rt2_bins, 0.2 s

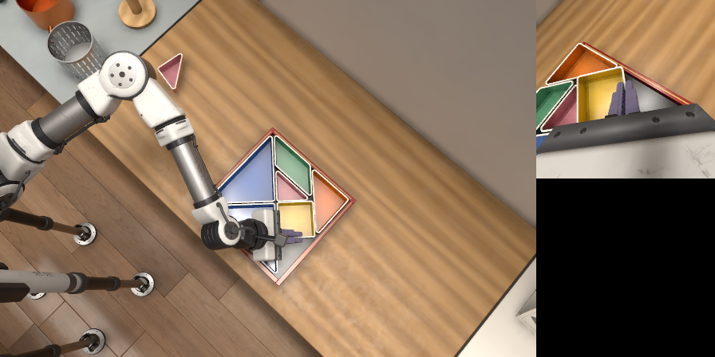R 574 -547 55, 49 -54 -68, -75 -66 -1, 3. Base. Camera 444 -572 1149, 18 15 -97, 64 -77 0

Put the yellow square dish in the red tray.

0 128 128 125 128 128 128 254 128 128 128
